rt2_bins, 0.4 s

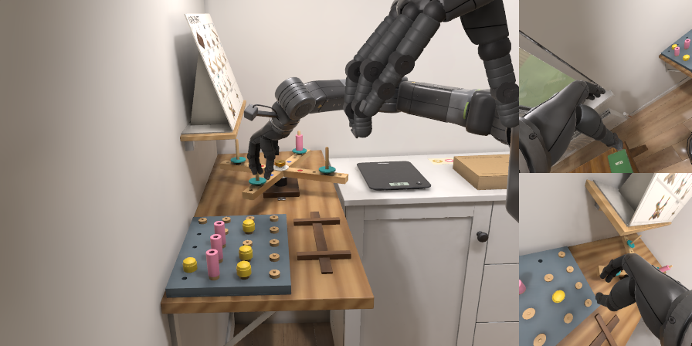R 571 -336 155, 7 5 -100, 59 -81 0, 29, tips 15 25 124, 24 69 125, 7 69 125, -10 40 66, -21 39 60. L 366 329 443, 0 0 -100, -100 0 0, 96, tips 15 12 123, 21 -106 124, 4 -106 125, -13 -107 122, -28 -104 102. Base. Camera 472 685 526, 10 -93 -34, -100 -8 -5

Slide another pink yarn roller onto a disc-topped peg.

0 166 191 116 129 127 134 178 128 128 128 128 128 128 128 128 128 128 128 128 128 128 128 128 128 128 128 128 128 0 128 128 128 128 128 128 128 128 128 128 128 128 128 128 128 128 128 128
